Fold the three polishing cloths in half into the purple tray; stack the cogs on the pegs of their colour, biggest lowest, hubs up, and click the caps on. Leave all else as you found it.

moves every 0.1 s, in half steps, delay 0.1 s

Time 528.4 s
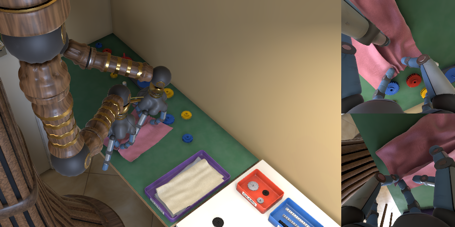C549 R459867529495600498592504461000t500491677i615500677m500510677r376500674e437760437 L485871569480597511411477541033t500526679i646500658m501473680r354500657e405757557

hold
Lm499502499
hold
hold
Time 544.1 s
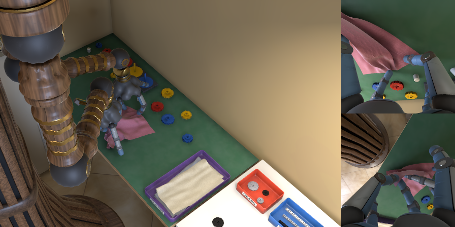C549 R446854541497598518587493549000t500491677i615500677m499510677r376500674e438759428 L468872582513599495411514544051t500534678i646500657m500463679r354500658e385758526

hold
R497500501 Lt500516505
hold
Lt500517505
hold
Lt500518505
hold
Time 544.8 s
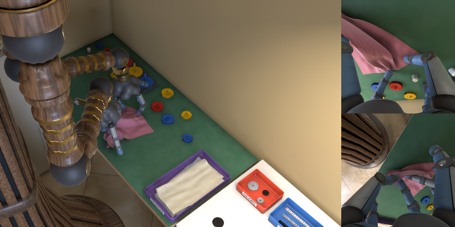C549 R446855542497598519587493549000t500491677i615500677m499510677r376500674e438759429 L467872583513599495411514544052t500535678i646500657m500463679r354500658e385758526

R499498502 Lt500518505
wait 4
Lt500516505
hold
hold
L494506504499500497500
hold
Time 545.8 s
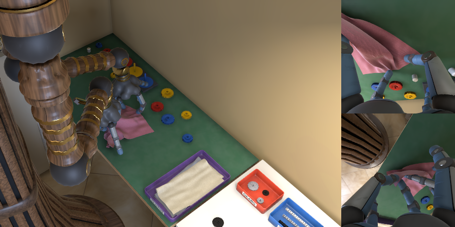C549 R446855542497598519587493549000t500491677i615500677m499510677r376500674e438759429 L467872583513599495411514544053t500536678i646500657m500463679r354500658e385758526

Lt500515505
hold
hold
hold
Lt500514505
hold
hold
hold
hold
hold
hold
Lt500514504
hold
Lt500513504
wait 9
Lt500513504
hold
hold
hold
Lt500512504
hold
hold
R498500499503502499500 L496502500
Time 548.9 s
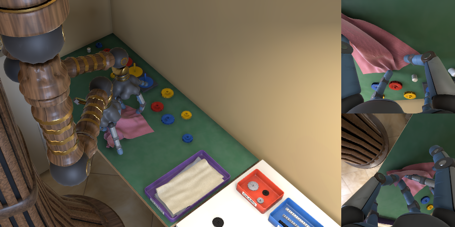C549 R446855542497598519587493549000t500491677i615500677m499510677r376500674e438759429 L467872583514599495411514544052t500535678i646500657m500463679r354500658e385758525

R496500498508504497500 L497496501
R496500498511504496500 L498490499t500511504
R496500498513506495500 L498486495t500501502m500503500
R495500496516508494500 L500486491501500503500t500486498m500508500
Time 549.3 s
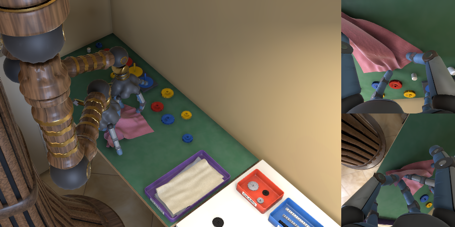C549 R446855543500597523588489547000t500491677i615500677m499510677r376500674e439759426 L467870583514599495411515544061t500544681i646500657m500463679r354500658e385758525

R495498497516508494500 L503488488502500505500t500480497m500512500
R495500497514508494500 L507488486504498506500t500482498m500512500
R496500498514508494500e511496477 L507490486504498506500t500493497i498500502m500507497r501500501
R496500498513506495500 L506492483504498506500t500498500i500500501m500502500r500500499
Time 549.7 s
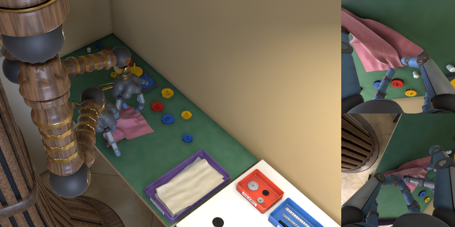C549 R445855543506594534590481539000t500491677i615500677m499510677r376500674e439759419 L467868581511599497411511544033t500526679i646500657m500474679r354500658e385758524

R496500498510504498500 L506494483504498506500t500498499m500503499r500500499
R496500498505504498500 L508496479502500505500t500493498i498500502m500508497r503500503
L508498479502500505500t500501500i500500499m499500500r499500499
R498500499 L508498479504498506500t500497499i499500500m500504498r501500502
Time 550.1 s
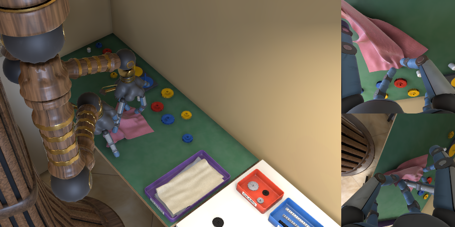C549 R445855543509591540591476534000t500491677i615500677m499510678r376500674e441758416 L469867578506600499410506543022t500521678i645500659m500479677r355500658e385758524

L507498481504498506500t500502502i502500498m500497503r499500499
L505498485t500498499i503500497m500502499r498500498
L502500492t500494497i501500499m500509496r502500502
L500500496500500500500t500501501i503500497m500499501r499500499
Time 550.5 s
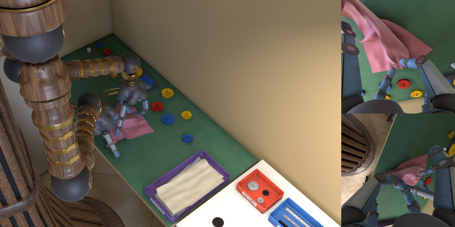C549 R445855543510591540591476534000t500491677i615500677m499510678r376500674e441758416 L471866574502600501409501542020t500520678i641500662m500481677r355500659e385758524

Lt500503502i503500497
Li503500497
Lm500497501
hold
L499502497499498502500
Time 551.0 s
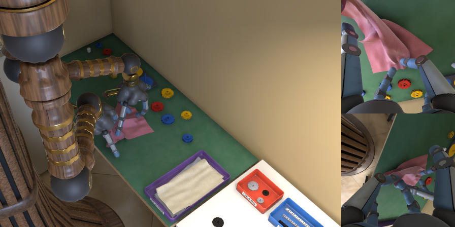C549 R445855543510591540591476534000t500491677i615500677m499510678r376500674e441758416 L471867573502600501409501542023t500522679i638500665m500479679r354500658e385758525

L498506495499494502500
L498508495499492502500
L495510493498492504500
L493510492499494502500
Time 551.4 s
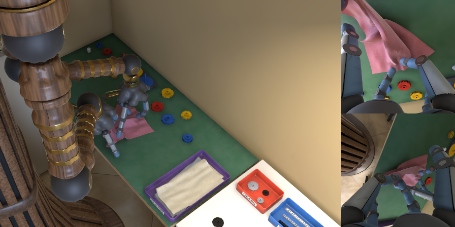C549 R445855543510591540591476534000t500491677i615500677m499510678r376500674e441758416 L471868573501600501408500539024t500522679i637500665m500478679r354500658e386758526

L491508491500496500500
L491508491500496500500i506500495
L491506491500496500500
L493504492
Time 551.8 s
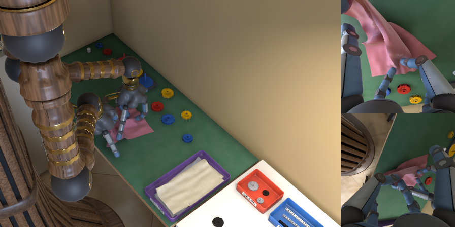C549 R445855543510591540591476534000t500491677i615500677m499510678r376500674e441758416 L469870571499600500406499535024t500522679i637500665m500478679r354500658e386758525

L495502496i505500496
Li505500496
Li505500496
Li504500496
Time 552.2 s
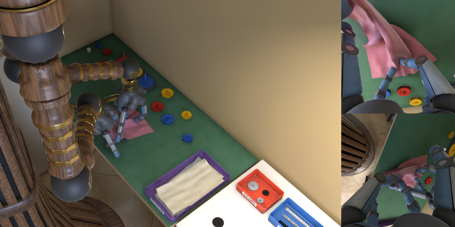C549 R445855543510591540591476534000t500491677i615500677m499510678r376500674e441758416 L468871570499600500406499534024t500522679i642500661m500478679r354500658e385758524

hold
Li503500497
L497500496
L496500494t500498500i503500497m500502500
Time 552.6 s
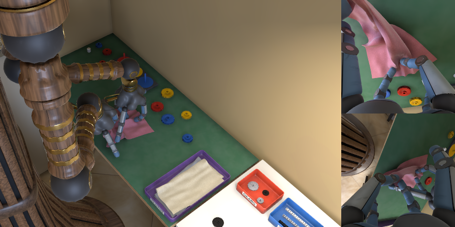C549 R445855543510591540591476534000t500491677i615500677m499510678r376500674e441758416 L468871570499600500406499534024t500522679i643500660m500478679r354500658e385758524

L495502491t500496498i502500498m500506497r501500501
L495502491t500492496i499500501m500512494r506500505
Lt500489494i495500504m500517491r507500506
L498500495i492500506m500513493r508500506
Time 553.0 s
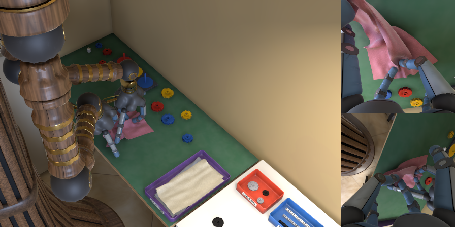C549 R445855543510591540591476534000t500491677i615500677m499510678r376500674e441758416 L468872569499600500406499534009t500516676i641500662m500487675r357500660e385758523

Li491500506m500507496r508500506
Li492500506r508500506
Lt500497499i492500505r508500505
Li492500505r508500505
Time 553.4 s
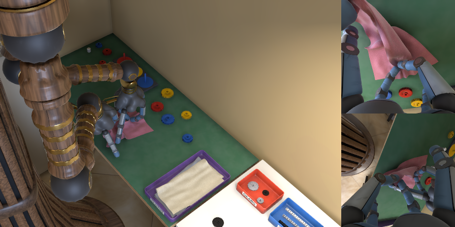C549 R445855543510591540591476534000t500491677i615500677m499510678r376500674e441758416 L468872568499600500406499534000t500512674i632500668m500492672r366500667e385758523

Li496500502m500505498r508500505
Lt500496498i496500502r508500505
Li495500502r509500505
Li495500503m500506497r506500503
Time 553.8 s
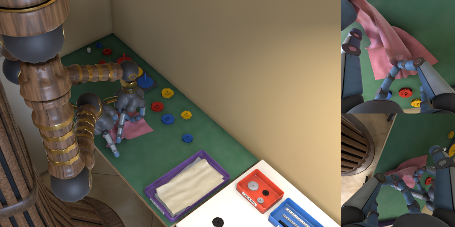C549 R445855543510591540591476534000t500491677i615500677m499510678r376500674e441758416 L468872568499600500406499534000t500512675i624500673m500492673r377500674e385758523

Lt500495498i495500502
L498498499i496500502r502500501
L500494500t500499499i504500497m500501499r494500497
L499490502501500503500t500505502i517500490m500493503r483500490
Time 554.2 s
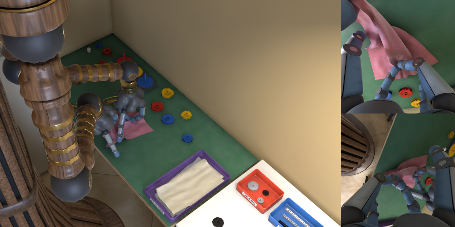C549 R445855543510591540591476534000t500491677i615500677m499510678r376500674e441758416 L468872568499600500406499534000t500511675i618500676m500492673r381500676e385758523

L501488503502500505500t500510503i521500487m500487505r478500486
L504486506502502505500t500510504i519500487m500487506r480500486e509502509
L503486508503506508500t500506502i513500490m500491503e514502518
L504488511506508512500r494500495e515504529
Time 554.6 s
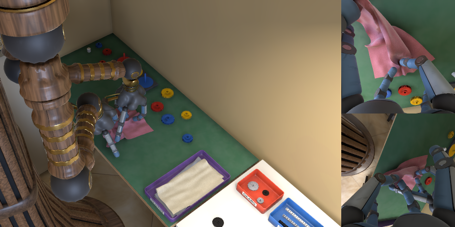C549 R445855543510591540591476534000t500491677i615500677m499510678r376500674e441758416 L468869569496600502406495535021t500521679i640500662m500481678r358500661e386758524

L505492513507510514500e517506539
L505496513507510514500i501500499
L505498513505508513500
L506502512505508513500
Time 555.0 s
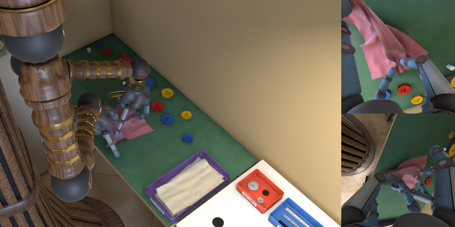C549 R445855543510591540591476534000t500491677i615500677m499510678r376500674e441758416 L469868572485599507410484541024t500522679i646500658m500478678r354500658e389759531

L505506509504508511500
L503510508502504505500
L500512504501502503500
L499512502
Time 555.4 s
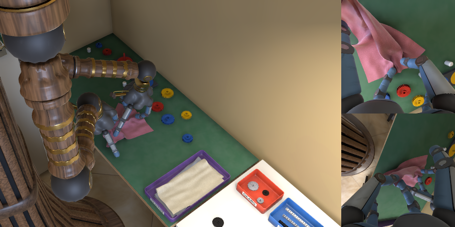C549 R445855543510591540591476534000t500491677i615500677m499510678r377500674e441758416 L470869575479597510413477544024t500522679i646500658m500478678r354500658e393759540

L498508499
L498504499
L498502499
hold
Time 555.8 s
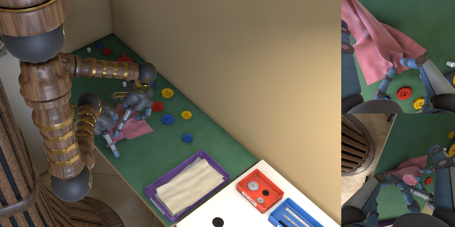C549 R445855543510591540591476534000t500491677i615500677m499510678r377500674e441758416 L470871575479597511414476545024t500522679i646500658m500478678r354500658e394759542

Lm500500501
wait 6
L498500499
hold
L498502499
hold
L498500499
L496500500
L494500504
L490500506m501498500
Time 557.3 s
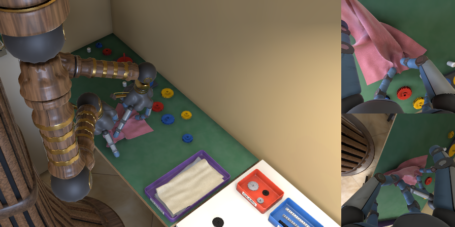C549 R445855543510591540591476534000t500491677i615500677m499510678r377500675e441758416 L470872575479597511414477545023t500522679i646500658m500479679r354500658e394759542

L489500508
L489500508m500499500
L490500506
L490500506
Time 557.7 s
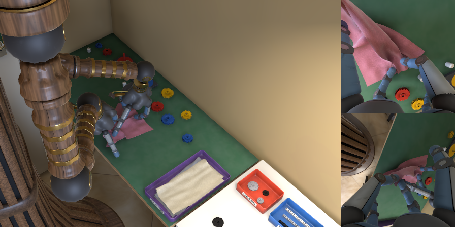C549 R445855543510591540591476534000t500491677i615500677m499510678r377500675e441758416 L469872577479597510414477545025t500522679i646500658m501477679r354500658e393759541

L488500506
L491500505m498501500
L495500502
hold
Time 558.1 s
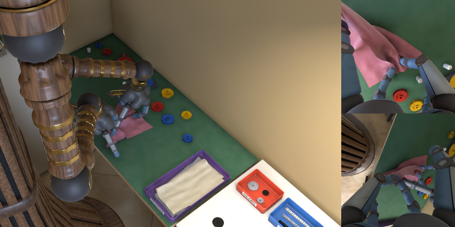C549 R445855543510591540591476534000t500491677i615500677m499510678r377500675e441758416 L467872578479597510414477545025t500522679i646500658m501477679r354500658e392759540

L497500501m499501501
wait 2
L498496499
L498492499t500497500m499504500
L500490500t500498499m500504498
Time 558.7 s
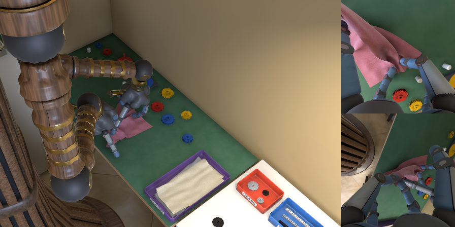C549 R445855543510591540591476534000t500491677i615500677m499510678r377500675e441758416 L467871578479597510414477545024t500522679i646500658m500478680r354500658e392759539

L503486499499502497500t500494497i497500503m500510495r502500502
L505486498495504491500t500499500i500500499m500502499r500500499
L505490498494504486500t500496499i498500501m500506498r501500501
L504492497492504485500t500494497i496500504m500510495r504500504
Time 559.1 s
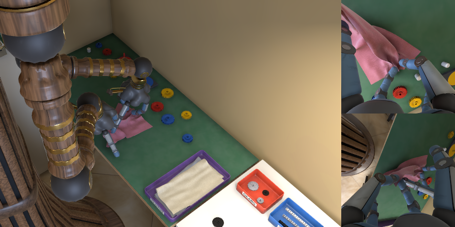C549 R445855543509591540591476534000t500491677i615500677m499510678r377500675e441758416 L468869578482598509414480546012t500517677i645500659m500486676r355500659e391759537

L504494500492506485500t500500501i504500497m500497502r497500497
L504498500494506484500i505500496
L504500500493504486500i505500496
L505504498494502488500
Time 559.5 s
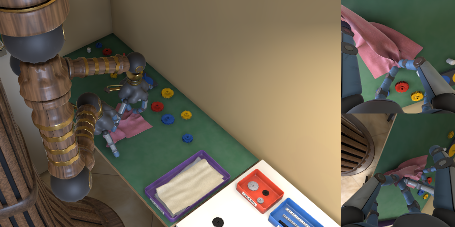C549 R445855543510591540591476534000t500491677i615500677m499510678r377500675e441758416 L469868578494600504414493551011t500516678i643500660m500486677r356500659e388759531

L503508499496502494500
L499512497i502500498
L498514499
L498514499
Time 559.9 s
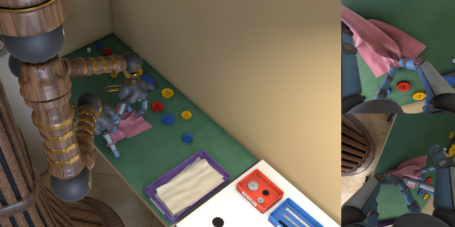C549 R445855543510591540591476534000t500491677i615500677m499510678r377500675e441758416 L471870578499600500415499552015t500518679i644500659m500483679r354500657e388759530

L500510500501500498500
L500508500
L498506499
hold
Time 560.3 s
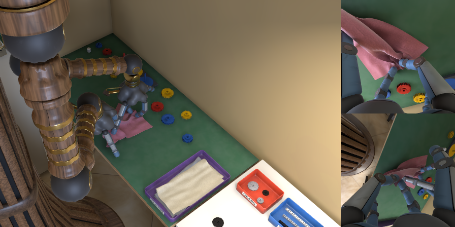C549 R445855543510591540591476534000t500491677i615500677m499510678r377500675e441758416 L471873578500600501415499552015t500517678i644500659m500483679r354500657e388759531

Lt500501501
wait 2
Lm500499501
L496502498501500503500t500502501
L499504497502500505500m500498501
L499506497502500505500
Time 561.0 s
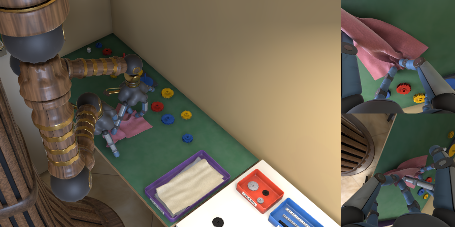C549 R445855543510591540591476534000t500491677i615500677m499510678r377500675e441758416 L471873578499600501415498552015t500517679i644500659m500483679r354500657e388759532

L496506498
L496506500501500503500t500495500i502500498m500503501
L493508501t500494500
L493510501t500494499m500499500
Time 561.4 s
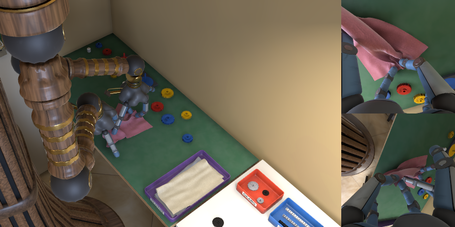C549 R445855543510591540591476534000t500491677i615500677m499510678r377500675e441758416 L471873578497600502415496553012t500516680i644500660m500484679r354500657e389759533

L489512504t500494499m500498500
L487512505t500494499
L489512504t500495500
L490514502t500495500m500499501
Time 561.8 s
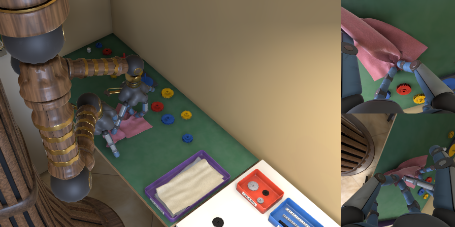C549 R445855543510591540591476534000t500491677i615500677m499510678r377500675e441758416 L471873578497600502415497553007t500509679i643500660m500482678r354500657e389759533

L490514502t500495501
Lt500496497i502500498m500506497r501500501
Lt500491494i498500501m500515493r507500506
Lt500488491i494500505m500521489
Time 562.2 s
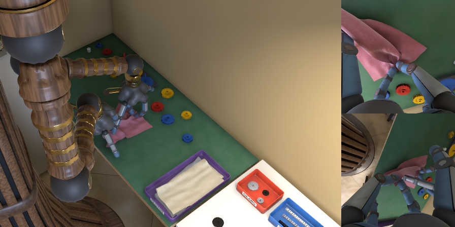C549 R445855543510591540591476534000t500491677i615500677m499510678r377500675e441758416 L470873579497600502415497552004t500505679i643500660m500481678r355500658e389759533

Li492500506m500518491r508500506
Lt500491494i494500505r508500506
Li496500503r508500506
Li498500501r508500505
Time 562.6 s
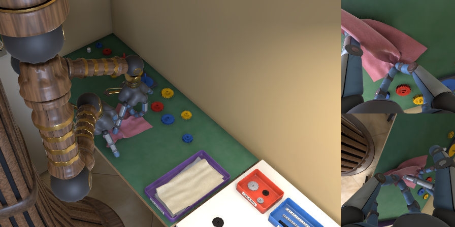C549 R445855543510591540591476534000t500491677i615500677m499510678r377500675e441758416 L470873579497600502415496553000t500503677i632500669m500484677r364500666e389759533

Li498500501r508500505
Li498500501r508500505
Li496500503r508500505
Li494500503r509500505
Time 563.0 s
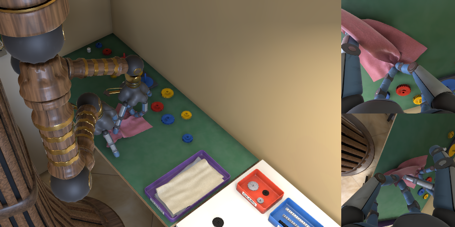C549 R445855543510591540591476534000t500491677i615500677m499510678r377500675e441758416 L470873578497600502415496553000t500503677i630500670m500484677r374500672e389759533

Li496500502
Li499500500r505500502
Li496500502r503500501
Li495500503r503500501
Li495500503
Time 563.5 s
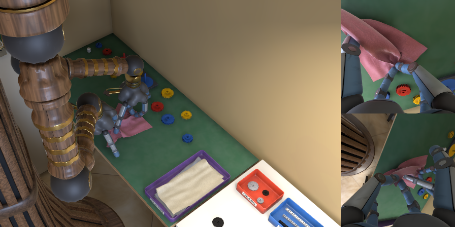C549 R445855543510591540591476534000t500491677i615500677m499510678r377500675e441758416 L470873578497600502415496553000t500503677i625500673m500484677r383500676e389759533

Li496500502
Li498500501
hold
Li499500500
hold
L493508501i498500500
L493506501i497500501
L494502499i496500501
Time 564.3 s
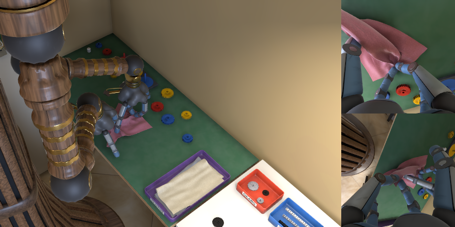C549 R445855543510591540591476534000t500491677i615500677m499510678r377500675e441758416 L470873579497600502415496553000t500503677i619500676m500484677r384500677e389759533

L494498499
L496494500i498500501
L498490499
L498488499
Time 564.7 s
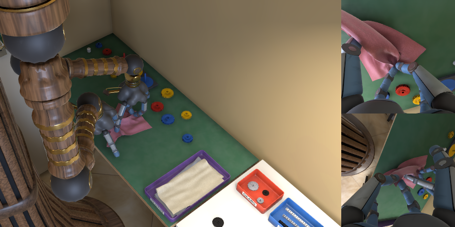C549 R445855543510591540591476534000t500491677i615500677m499510678r377500675e441758416 L469872579496600502415496552000t500504677i616500677m500485677r384500677e389759532

L498490499
L499492497
L498492499
L498492499
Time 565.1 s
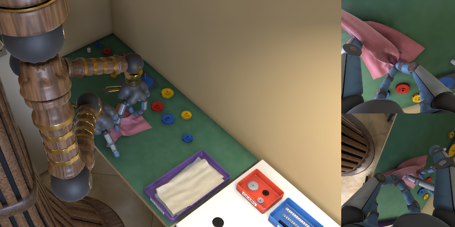C549 R445855543510591540591476534000t500491677i615500677m499510678r377500675e441758416 L469870579496600502415496552000t500504677i615500677m500485677r384500677e388759532

hold
hold
L500498500
L500496500500498500500
L500492500
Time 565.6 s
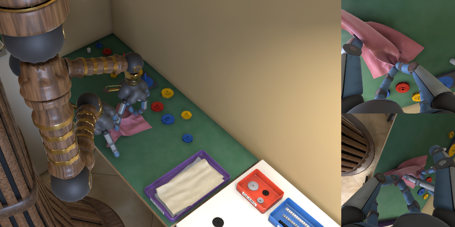C549 R445855543510591540591476534000t500491677i615500677m499510678r377500675e441758416 L470870579496600502415496552000t500504677i615500677m500485677r384500677e388759531

L500488500500498500500
L500484500500496500500
L500484500
L500484500500496500500
